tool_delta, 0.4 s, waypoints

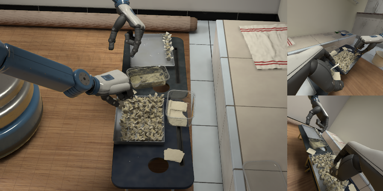R -83 1162 1354, 24 95 21, 73 -32 60, 5, tips 21 46 177, 23 83 178, 9 62 101, -14 57 90, -30 56 81. L -83 1122 1635, -32 75 -58, -88 0 48, 53, tips 21 -15 177, 21 -117 178, 9 -62 105, -14 -57 94, -30 -56 85. Camera 1525, 0 64 76, 100 -1 0

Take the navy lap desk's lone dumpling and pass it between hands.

R630577526490512467497t500502500i500498500m500500500r500500501l500500500 L500500500500500500501t500500500i501500500m500500500l500500500
